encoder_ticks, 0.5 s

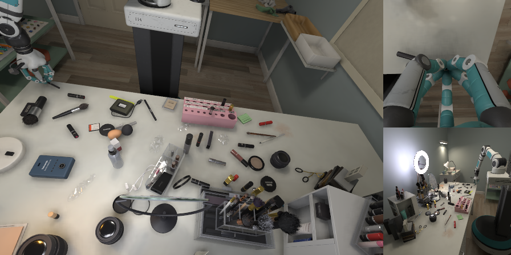R joints 62 56 94 0 30 85, 322 -486 26, 0 0 -100, -84 -55 0, 7, tips 0 -12 145, 11 -4 144, 7 9 144, -6 8 144, -13 -3 145. Torso joints 720. Base. Camera 973 160 661, -60 9 -80, -4 99 14
2748,2691,3113,2043,2389,3020,7,0,-12,145,11,-4,144,7,9,144,-6,8,144,-13,-3,145,720,0,0,2048

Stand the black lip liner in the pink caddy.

2683,2566,3262,2083,2395,2925,0,0,-8,143,6,-2,142,4,5,142,-2,3,141,-6,-2,142,720,0,0,2048
